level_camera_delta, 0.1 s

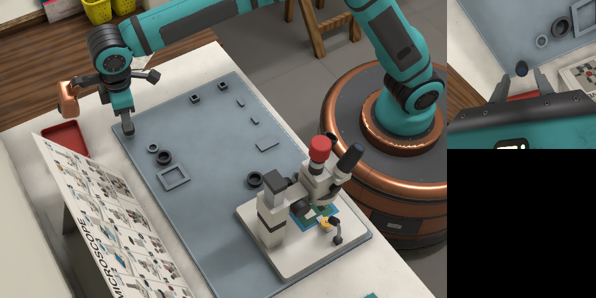R -256 1100 910, 0 100 0, 30 0 -95, 50. Camera 1183, -1 80 59, 100 2 0

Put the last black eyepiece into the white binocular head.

R501515500500500500490
